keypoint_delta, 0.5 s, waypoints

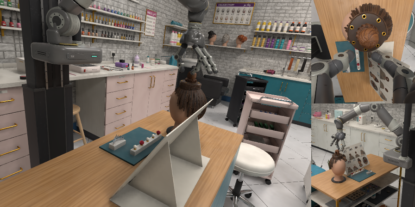R 164 104 910, 0 100 0, 78 0 -63, 35, tips 0 -30 175, 30 123 158, 0 27 178, -30 124 158. Base. Camera 454, 3 30 95, 99 -11 0

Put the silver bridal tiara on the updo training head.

R385552426512500487491499506t500508501i500502499m500492501r500502499 B500500500
